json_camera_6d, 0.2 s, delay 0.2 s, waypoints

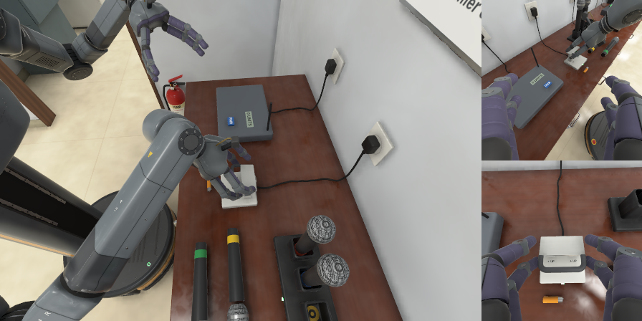R 5 42 639, 59 39 71, 9 83 -54, 85, tips 22 -54 176, 22 50 176, -22 50 176, -22 -50 176. L -186 -302 664, 57 79 20, -71 60 -36, 151, tips 22 88 176, 22 -88 176, -22 -88 176, -22 88 176. Camera 1517, -1 -54 -84
{"right": {"position": [0.005, 0.042, 0.639], "rotation": [0.802, -0.385, -0.456, 0.092, 0.835, -0.543], "gripper": 0.085, "thumb": [0.022, -0.054, 0.176], "index": [0.022, 0.050, 0.176], "middle": [-0.022, 0.050, 0.176], "ring": [-0.022, -0.050, 0.176]}, "left": {"position": [-0.186, -0.302, 0.664], "rotation": [0.403, -0.061, -0.913, -0.713, 0.605, -0.355], "gripper": 0.151, "thumb": [0.022, 0.088, 0.176], "index": [0.022, -0.088, 0.176], "middle": [-0.022, -0.088, 0.176], "ring": [-0.022, 0.088, 0.176]}}

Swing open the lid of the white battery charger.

{"right": {"position": [0.024, 0.021, 0.605], "rotation": [0.803, -0.384, -0.456, 0.091, 0.835, -0.543], "gripper": 0.078, "thumb": [0.022, -0.050, 0.175], "index": [0.022, 0.050, 0.176], "middle": [-0.022, 0.050, 0.176], "ring": [-0.022, -0.050, 0.176]}, "left": {"position": [-0.186, -0.302, 0.664], "rotation": [0.403, -0.061, -0.913, -0.713, 0.605, -0.355], "gripper": 0.151, "thumb": [0.022, 0.088, 0.176], "index": [0.022, -0.088, 0.176], "middle": [-0.022, -0.088, 0.176], "ring": [-0.022, 0.088, 0.176]}}
